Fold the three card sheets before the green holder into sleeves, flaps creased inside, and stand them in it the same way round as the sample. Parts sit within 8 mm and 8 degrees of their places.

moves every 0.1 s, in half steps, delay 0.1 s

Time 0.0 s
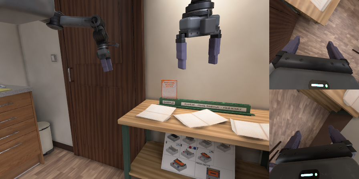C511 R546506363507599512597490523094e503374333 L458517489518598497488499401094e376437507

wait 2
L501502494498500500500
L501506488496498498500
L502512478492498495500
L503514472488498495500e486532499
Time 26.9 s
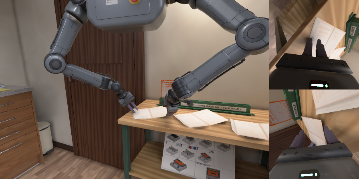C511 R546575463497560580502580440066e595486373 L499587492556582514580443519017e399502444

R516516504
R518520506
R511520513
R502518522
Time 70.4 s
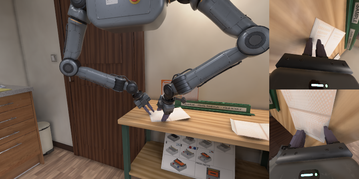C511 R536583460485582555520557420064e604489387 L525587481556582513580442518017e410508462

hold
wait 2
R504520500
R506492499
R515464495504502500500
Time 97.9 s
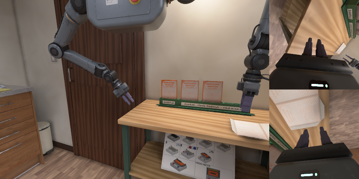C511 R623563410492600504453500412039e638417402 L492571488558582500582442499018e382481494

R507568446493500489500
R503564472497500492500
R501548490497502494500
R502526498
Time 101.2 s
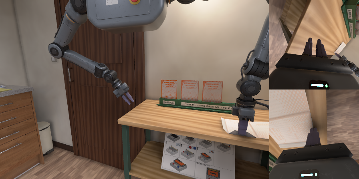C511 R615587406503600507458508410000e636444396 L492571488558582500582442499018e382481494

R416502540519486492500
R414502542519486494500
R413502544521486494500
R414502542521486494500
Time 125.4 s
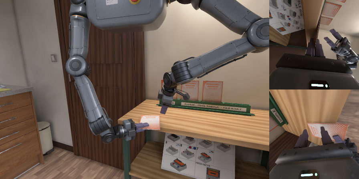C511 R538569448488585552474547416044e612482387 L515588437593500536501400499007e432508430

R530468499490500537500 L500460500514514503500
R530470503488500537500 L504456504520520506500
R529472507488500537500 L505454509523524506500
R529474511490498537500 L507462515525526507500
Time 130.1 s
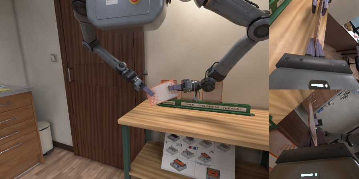C511 R551548478405514528469457415024e629471411 L528557481569552450470458415007e423471530

R500500500500500500476
R500500500
hold
hold
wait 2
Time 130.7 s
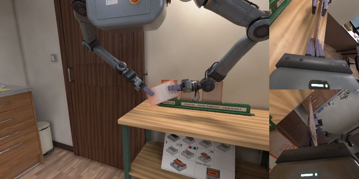C511 R550548478405514528469457415017e629472412 L528557481569552450470458415007e423471530

hold
hold
L500500500500500500537
hold
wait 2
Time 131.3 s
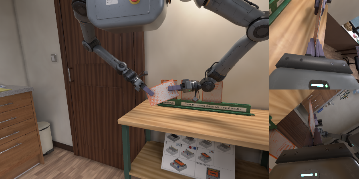C511 R550548478405514528469457415006e629472412 L528557481569552449469457415007e423471530

hold
hold
hold
hold
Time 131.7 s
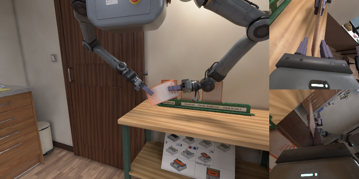C511 R550548478405514528469457415006e629472412 L528557481569552449469457415044e423471530

R502498500 L498498502
R512488497 L485488511e487482509
R526478497 L468478523500500500474
R547474493499500492500 L450470535500498500500
R565474490498498484500 L440468536498496502500
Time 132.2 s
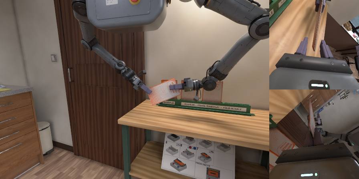C511 R553545478405514528469457415006e630469410 L524555484569552449470458415044e420467531

R584480486499496474500 L455482526493486507500
R592486487499494468500 L475500512487476513500
R596490485497494466500 L486510501485470513500
R596492487497496466500 L484514500485470515500
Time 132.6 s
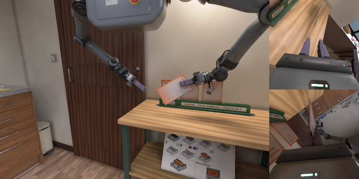C511 R570541475409532525463462415007e636454408 L514551489571553454481452414021e408462530

R594490485497496466500 L482516500485470515500
R594490485497494466500 L484516500486470515500
R596490485497494466500 L484518498486470515500
R598490487498494464500 L482518500486470515500
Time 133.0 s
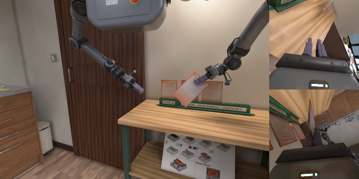C511 R591539472419555522457472414007e639440405 L511554489574557465506441419018e402465525

R598488487498494464500 L482518500485470515500
R596488487497496466500 L482516500485470515500e485506486
R596488485497496466500 L482516500486470515500
R598488485498494464500 L482518500486472515500
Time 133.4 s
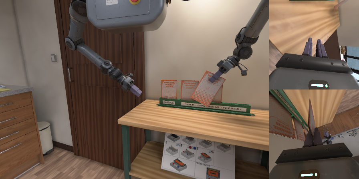C511 R613536469437575518454482413007e639430403 L507558489575562475531435431018e398467521

R600488486498494464500 L480518498485470515500
R598488487497496466500 L480518498486470515500
R593488491497496466500 L480518498486470515500
R587494498497496466500 L482518500486470515500
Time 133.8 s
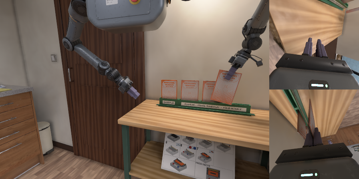C511 R635533466458590514455493411007e639424401 L503562489572568485552433448018e394469518

R574506521498496476500 L482518500485470515500
R561518538499498488500 L480518498485472515500
R538520540 L478516500486472515500
R519518532 L480518498486470515500
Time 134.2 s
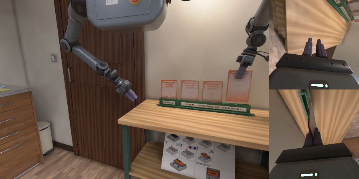C511 R652534470475596513456500410007e640429404 L498566489567574492569435469018e392471515

R508510519 L480518498487472513500
L482516498487474513500
L486512499491480511500e502502500
L492508497493486507500
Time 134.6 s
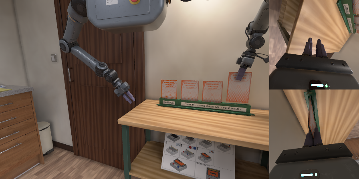C511 R654537475475596512456500410006e640437408 L494570489560580498580441492018e391473512

L496504500
hold
hold
hold
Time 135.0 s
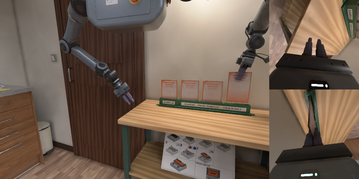C511 R654536474475596513456500410006e640437408 L493571488557582499582443499018e391473512

hold
hold
hold
R502500500
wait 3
R498510502
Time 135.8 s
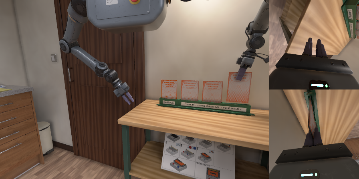C511 R655537474475596513456500410006e640437408 L493571488557582499582443499018e391473512

R498520502
R498526502
R500526500
R500526500
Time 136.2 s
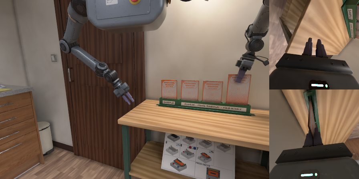C511 R654541475475596513456500410006e640439409 L493571488557582499582443499018e391473512

R500526500498500500500
R500528500
R500532502e499514512
R500532500
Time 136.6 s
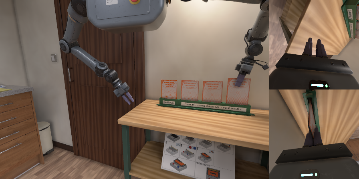C511 R654547475475596512456499410006e639443411 L493571488557582499582443499018e391473512

R500526500
R500516500
R500506500
hold
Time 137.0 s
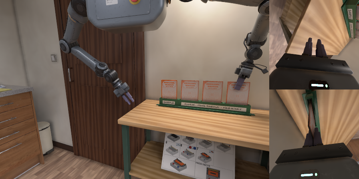C511 R654551475475596512456499410006e639446412 L493571488557582499582443499018e391473512

hold
R500504500500500500529
hold
hold
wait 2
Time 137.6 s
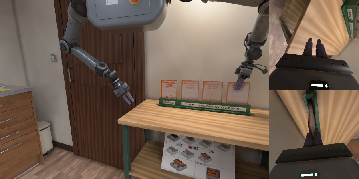C511 R654551475475596512456499410007e639446413 L493571489557582499582443499018e391473512

hold
R500498500
hold
R500488498
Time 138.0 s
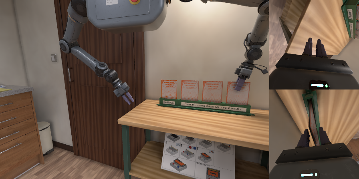C511 R654552475475596512456499410035e639446413 L493571488557582499582443499018e391473512

R502468498
R504444498
R502420498
R494424477502500498500
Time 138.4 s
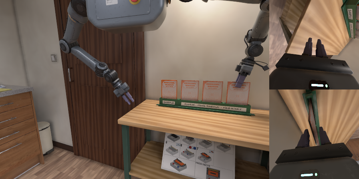C511 R655545475475596512456500410035e640442411 L493571488557582499582443499018e391473512

R477452444505502494500
R462482416503502494534
R453496409505504494500
R454504411507504495500
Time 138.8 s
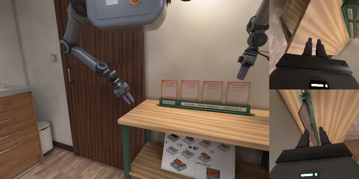C511 R650534464479597514456503410035e638421400 L493571488557582499582443499018e391473512

R457510409505504492500
R458516412505504492500
R460518418505504494500
R467514430505502494500
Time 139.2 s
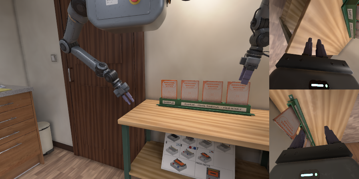C511 R641536444484597518453509412069e633404394 L493571488557582499582443499018e391473512

R477510451502502496500
R487506473502502498500
R495502489
hold
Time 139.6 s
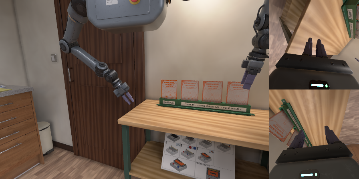C511 R635538433488597521452512413069e631400392 L493571488557582499582443499018e391473512

hold
hold
hold
hold
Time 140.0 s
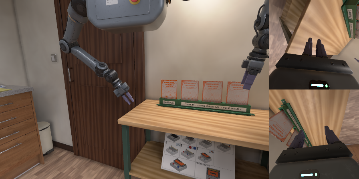C511 R635538432488597521452513413069e631400392 L493571488557582499582443499018e391473512

hold
hold
hold
hold
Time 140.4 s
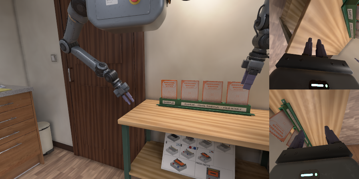C511 R635538432488597521452512413069e631400392 L493571488557582499582443499018e391473512

done
